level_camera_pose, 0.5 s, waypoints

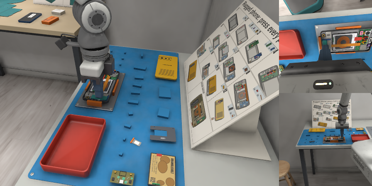R -98 365 435, -1 100 -1, 12 1 99, 0. Camera 407, 3 64 77, 100 -5 0
R475591359499600499512501599000

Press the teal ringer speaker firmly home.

R475593358499600499513501599000
